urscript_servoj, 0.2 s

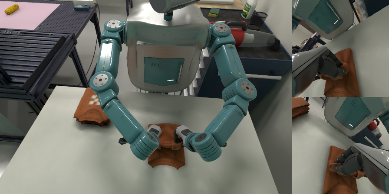R joints 88 5 -81 48 110 -103 -111, 503 -46 68, -1 0 -100, -92 40 1, 3, tips 15 33 125, 25 49 125, 4 53 126. L joints 85 13 -74 58 106 -104 -107, 501 85 69, 0 0 -100, 90 44 0, 2, tips 12 -35 125, 17 -52 126, 3 -54 125. Torso joints 242. Base. Camera 820 -66 751, -64 -2 -77, -5 100 1
servoj([1.5412, 0.0913, -1.4111, 0.8414, 1.9215, -1.7953, -1.9323]) # right
rq_move(247) # right
set_thumb([0.015, 0.033, 0.125]) # right
set_index([0.025, 0.049, 0.125]) # right
set_middle([0.004, 0.053, 0.126]) # right
servoj([1.4788, 0.2339, -1.2975, 1.0083, 1.8488, -1.8175, -1.8640]) # left
rq_move(249) # left
set_thumb([0.012, -0.035, 0.125]) # left
set_index([0.017, -0.052, 0.126]) # left
set_middle([0.003, -0.054, 0.125]) # left
set_torso([0.242])
set_base([0.000, 0.000, 0.0000])

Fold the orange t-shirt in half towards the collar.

servoj([1.5310, 0.0462, -1.4196, 0.7383, 1.8964, -1.7949, -1.9976]) # right
rq_move(255) # right
set_thumb([0.017, 0.057, 0.117]) # right
set_index([0.020, 0.036, 0.119]) # right
set_middle([0.004, 0.044, 0.122]) # right
servoj([1.4709, 0.1997, -1.3058, 0.9204, 1.8262, -1.8155, -1.9249]) # left
rq_move(255) # left
set_thumb([0.017, -0.059, 0.116]) # left
set_index([0.019, -0.035, 0.119]) # left
set_middle([0.004, -0.048, 0.122]) # left
set_base([0.000, 0.000, -0.0001])
